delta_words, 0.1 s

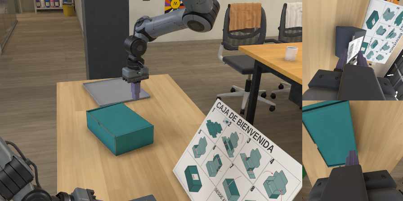R -53 535 1205, 0 100 0, 83 0 56, 0. L -86 614 630, 80 50 33, 46 -87 20, 30. Base. Camera 706, 1 42 91, 100 -2 0

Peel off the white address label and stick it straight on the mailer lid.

R right 0 open 1 L right 1 down 1 tipaway 0 B500500500
